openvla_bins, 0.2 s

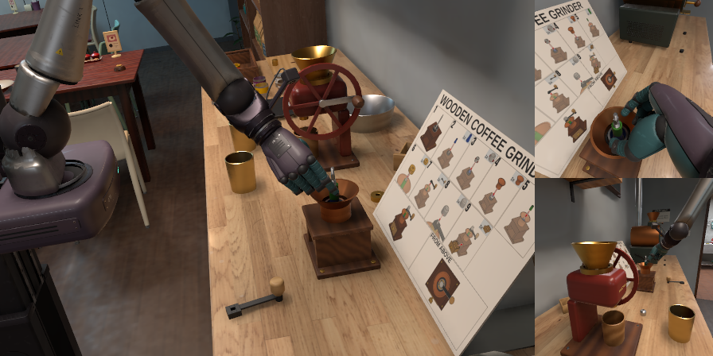R 112 9 987, 67 59 46, 22 43 -87, 24, tips 15 20 125, 15 74 126, 7 44 74, -10 40 66, -21 39 60. Base. Camera 1555, -12 -88 -47

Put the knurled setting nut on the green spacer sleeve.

115 111 133 128 129 129 75 128 128 128 128 128 128 128 128 128 128 128 128 128 128 128 128 128 128
